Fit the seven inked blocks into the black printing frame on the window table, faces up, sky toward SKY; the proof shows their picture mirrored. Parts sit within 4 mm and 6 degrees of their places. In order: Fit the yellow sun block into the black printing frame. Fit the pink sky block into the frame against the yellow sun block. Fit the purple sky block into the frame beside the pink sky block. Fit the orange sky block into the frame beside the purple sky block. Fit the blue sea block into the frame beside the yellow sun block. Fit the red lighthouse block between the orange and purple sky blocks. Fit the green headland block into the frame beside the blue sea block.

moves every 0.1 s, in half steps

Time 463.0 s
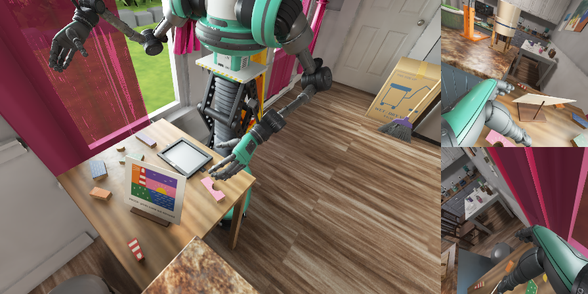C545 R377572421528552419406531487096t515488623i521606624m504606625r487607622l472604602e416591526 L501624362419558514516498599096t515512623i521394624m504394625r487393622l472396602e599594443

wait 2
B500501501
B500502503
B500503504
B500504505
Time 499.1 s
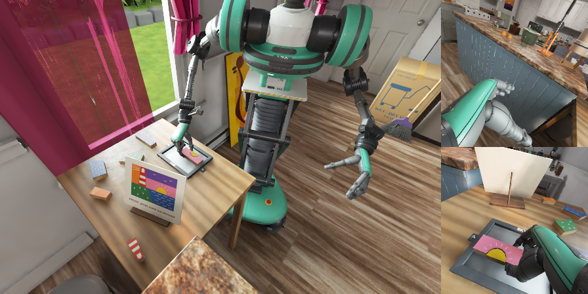C545 R467676418532591472435499424020t514523624i515571625m506545562r489542556l478542551e475595526 L606640355421558479473498596096t515512623i521394624m504394625r487393622l472396602e660611470

R502502501
hold
Rt501513497i502487497
Rt500504499i500496499
Rt500499500i500501500
Rt500498500i500501500
Rt500498500i500501500
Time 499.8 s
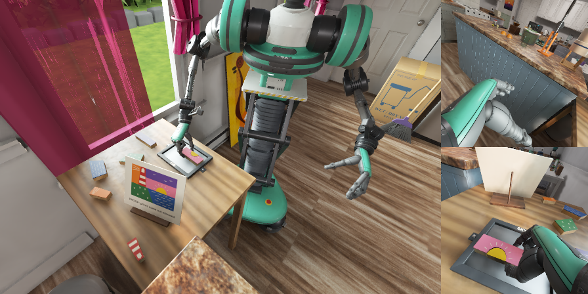C545 R467676419532591472435500424023t514521624i515574625m506545562r489542556l478542551e475595526 L606640355421558479473498596096t515512623i521394624m504394625r487393622l472396602e660611470

Rt500498500i500502500
Rt500494500i500505500m500500502r500499501l500499501
Rt500491500i500508500m500499506r501497503l500500503
Ri500506500m500498507r500499506l500499504
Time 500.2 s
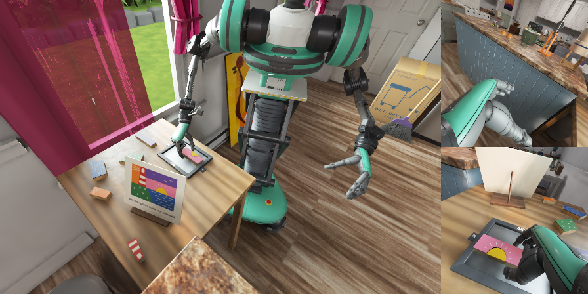C545 R467677419532591472435500424033t514514624i515580625m506544566r490540558l478542553e475595526 L606640355421558479473498596096t515512623i521394624m504394625r487393622l472396602e660611470

Rt501496500m500499507r500499505l501498506
Rm500500506
Rr500500502l501500502
Rr500500502l501500502
Rr500500502
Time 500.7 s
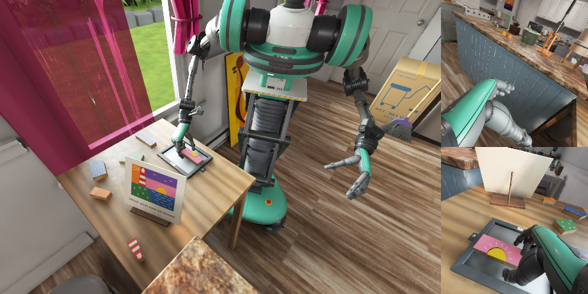C545 R467676419532591472435500424036t515511624i515582625m506543574r490540564l479540559e475595526 L606640355421558479473498596096t515512623i521394624m504394625r487393622l472396602e660611470

Rr500500502
Rr500500502l500499501
hold
R500496500
R500474500
R496452502502500501500
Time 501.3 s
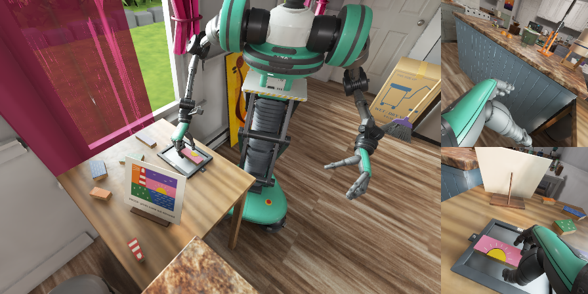C545 R467674419532591472435500424036t515511624i515582625m506543574r490540566l479539560e475594527 L606640355421558479473498596096t515512623i521394624m504394625r487393622l472396602e660611470

R475448508507500511500
R452458518515498520500
R426472528520498526500
R411482534521498528500e486478504
